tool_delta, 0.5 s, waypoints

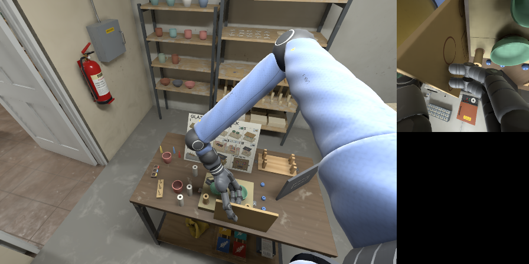R 173 762 350, 51 74 -43, 42 22 88, 34, tips 0 -72 176, 15 -16 152, -15 -16 152. Base. Camera 906, 0 68 73, 100 0 0

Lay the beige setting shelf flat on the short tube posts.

R500500500500500500468t500535503i500500500m500500500 B500500500
